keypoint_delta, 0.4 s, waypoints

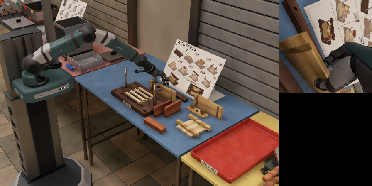R 138 1076 1898, 29 91 -30, 72 0 69, 30, tips 15 24 124, 21 69 126, 4 70 125. Base. Camera 1965, 0 51 86, 100 1 0

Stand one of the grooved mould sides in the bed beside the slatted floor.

R500500500511500511489500489t500507500i500489500m500492500 B500500500
